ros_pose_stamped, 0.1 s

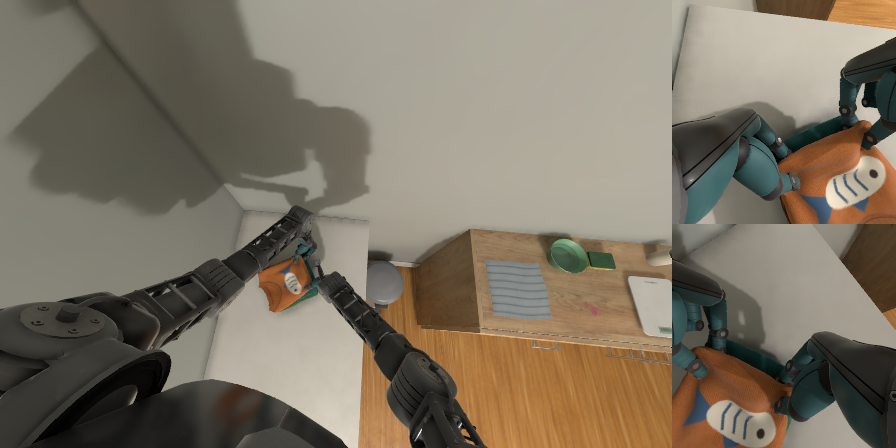R 275 173 63, -42 63 -65, 57 -38 -73, 3, tips 11 33 125, 25 49 125, 8 52 126, -10 42 57. L 338 260 66, -73 21 -65, -53 43 73, 5, tips 18 -29 125, 25 -49 125, 6 -49 124, -10 -42 57. Base. Camera 209 26 1038, 32 17 -93, 47 -88 0
right_pose: {position: {x: 0.2750, y: 0.1734, z: 0.0632}, orientation: {x: -0.828, y: -0.376, z: 0.070, w: 0.410}}
right_gripper: {position: 0.0026}
right_thumb: {thumb_x: 0.0106, thumb_y: 0.0330, thumb_z: 0.1247}
right_index: {index_x: 0.0246, index_y: 0.0489, index_z: 0.1253}
right_middle: {middle_x: 0.0075, middle_y: 0.0522, middle_z: 0.1258}
right_ring: {ring_x: -0.0100, ring_y: 0.0423, ring_z: 0.0567}
left_pose: {position: {x: 0.3381, y: 0.2598, z: 0.0657}, orientation: {x: 0.445, y: -0.791, z: -0.298, w: 0.295}}
left_gripper: {position: 0.0047}
left_thumb: {thumb_x: 0.0180, thumb_y: -0.0293, thumb_z: 0.1248}
left_index: {index_x: 0.0246, index_y: -0.0494, index_z: 0.1253}
left_middle: {middle_x: 0.0060, middle_y: -0.0487, middle_z: 0.1242}
left_ring: {ring_x: -0.0102, ring_y: -0.0422, ring_z: 0.0568}
base: {forward: 0.0000, left: 0.0000, turn_left: 0.000}

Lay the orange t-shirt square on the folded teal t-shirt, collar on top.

right_pose: {position: {x: 0.2750, y: 0.1734, z: 0.0663}, orientation: {x: -0.827, y: -0.377, z: 0.070, w: 0.410}}
right_gripper: {position: 0.0422}
right_thumb: {thumb_x: 0.0151, thumb_y: 0.0147, thumb_z: 0.1250}
right_index: {index_x: 0.0251, index_y: 0.0762, index_z: 0.1263}
right_middle: {middle_x: 0.0069, middle_y: 0.0778, middle_z: 0.1256}
right_ring: {ring_x: -0.0100, ring_y: 0.0403, ring_z: 0.0654}
left_pose: {position: {x: 0.3380, y: 0.2599, z: 0.0686}, orientation: {x: 0.445, y: -0.791, z: -0.299, w: 0.296}}
left_gripper: {position: 0.0406}
left_thumb: {thumb_x: 0.0150, thumb_y: -0.0151, thumb_z: 0.1247}
left_index: {index_x: 0.0242, index_y: -0.0760, index_z: 0.1259}
left_middle: {middle_x: 0.0065, middle_y: -0.0753, middle_z: 0.1257}
left_ring: {ring_x: -0.0098, ring_y: -0.0398, ring_z: 0.0640}
